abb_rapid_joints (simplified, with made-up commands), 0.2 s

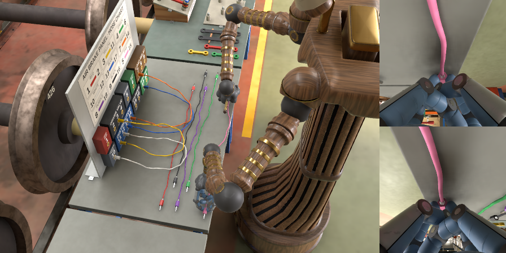R joints 40 78 -133 125 57 -99 142, 417 -298 9, 0 -58 -82, 71 -57 41, 0, tips 0 28 135, -29 2 100, 4 16 174, -17 -4 175. L joints 66 79 -135 126 42 -97 121, 413 452 11, 0 58 -82, -71 -58 -41, 0, tips 0 -28 134, -29 -2 101, 4 -16 175, -15 4 175. Torso joints 436. Base. Camera 221 1337 1705, 17 -62 -77, -98 -22 -4
T_ROB_R: MoveAbsJ [40.4,78.2,-133.3,124.5,56.5,-99.1,141.8], v10, fine, tool0;
T_ROB_R: g_MoveTo 0.0;
T_ROB_R: Set_thumb [0.0,28.0,134.9];
T_ROB_R: Set_index [-29.4,1.8,100.0];
T_ROB_R: Set_middle [4.0,15.7,173.6];
T_ROB_R: Set_ring [-16.8,-3.8,174.6];
T_ROB_L: MoveAbsJ [65.5,79.4,-135.1,126.3,42.4,-97.4,121.5], v10, fine, tool0;
T_ROB_L: g_MoveTo 0.0;
T_ROB_L: Set_thumb [0.0,-28.0,133.7];
T_ROB_L: Set_index [-29.4,-2.0,100.9];
T_ROB_L: Set_middle [3.8,-16.3,174.7];
T_ROB_L: Set_ring [-15.4,4.0,174.8];
Set_torso [436.3];
Set_base [0.0,0.0,0.0];

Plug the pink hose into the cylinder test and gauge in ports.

T_ROB_R: MoveAbsJ [40.5,78.9,-132.5,125.7,57.2,-99.8,141.6], v60, fine, tool0;
T_ROB_R: Set_thumb [0.0,33.9,122.1];
T_ROB_R: Set_index [-25.4,0.0,113.9];
T_ROB_R: Set_middle [-4.9,3.6,166.5];
T_ROB_R: Set_ring [-4.4,4.1,167.2];
T_ROB_L: MoveAbsJ [65.8,80.2,-134.5,127.6,42.9,-97.9,121.1], v60, fine, tool0;
T_ROB_L: Set_thumb [0.0,-34.5,122.0];
T_ROB_L: Set_index [-25.5,0.0,113.0];
T_ROB_L: Set_middle [-4.1,-3.8,167.0];
T_ROB_L: Set_ring [-3.1,-3.1,167.3];
Set_base [0.1,0.1,0.0];
